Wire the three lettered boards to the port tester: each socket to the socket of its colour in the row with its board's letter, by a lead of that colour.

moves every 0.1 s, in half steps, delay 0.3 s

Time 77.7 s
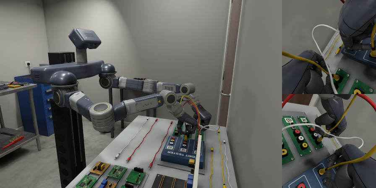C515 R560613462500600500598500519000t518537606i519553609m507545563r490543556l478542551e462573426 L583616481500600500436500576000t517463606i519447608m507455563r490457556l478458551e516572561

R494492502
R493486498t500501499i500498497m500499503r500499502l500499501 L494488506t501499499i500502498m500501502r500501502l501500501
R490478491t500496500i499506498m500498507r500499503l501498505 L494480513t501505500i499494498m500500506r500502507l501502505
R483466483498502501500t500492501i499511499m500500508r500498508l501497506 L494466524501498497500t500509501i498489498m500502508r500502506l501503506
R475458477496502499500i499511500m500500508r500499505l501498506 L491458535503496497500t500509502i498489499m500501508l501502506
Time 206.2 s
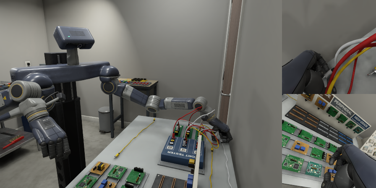C515 R436591382500600500583500444010t517529607i518564608m507543574r490541566l479539560e342572394 L610632477505600498406505535005t518468606i518438608m506456574r490459566l478461559e522596534

Lt501493496i502508495m500500499r500500499
Lt502482489i504517488m500500497r500500497l501499498
Lt504474481i506523480
Lt504476483i505522482m500500497r500500497l501499497
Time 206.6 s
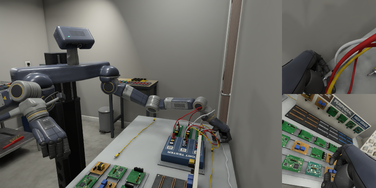C515 R436591382500600500583500444010t517529607i518564608m507543574r490541566l479539560e342572394 L610632477505600498406505535002t518466607i518443609m506456574r490459566l478461559e522596534

Lt504475483i506524481m500500497r500500497
Lm500500497l500500498
Lm500500497r500500497l500500498
hold
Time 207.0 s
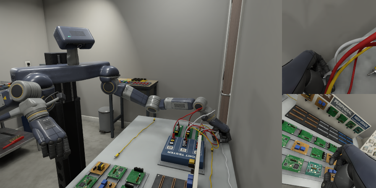C515 R436591382500600500583500444010t517529607i518564608m507543574r490541566l479539560e342572394 L610632477505600498406505535000t518463604i519444607m506456571r490459563l479460557e522596534

Li506525480m500500497r500499497l500499498
hold
L498494501m500500497r500499497l500499498
L498488501
